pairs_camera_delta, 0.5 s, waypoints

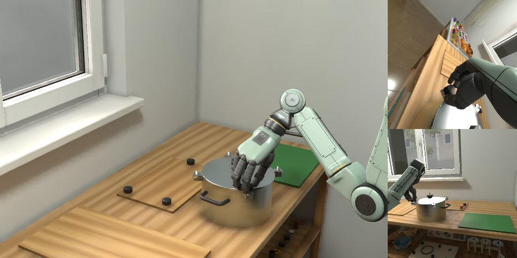R 159 158 1556, -19 86 46, -72 19 -66, 32, tips 19 31 148, 31 82 150, 8 82 149, -13 48 80. Base. Camera 1662, 2 -93 -37

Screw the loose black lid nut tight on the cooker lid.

position x=-1 y=+1 z=+0 rotation rx=-1.1 ry=+8.3 rz=+2.9 grip=-8 thumb thumb_x=+0 thumb_y=+1 thumb_z=+0 index index_x=-1 index_y=-7 index_z=+0 middle middle_x=+0 middle_y=-7 middle_z=+0 ring ring_x=+0 ring_y=+0 ring_z=+0 | base forward=+0 left=+0 turn_left=+0.0
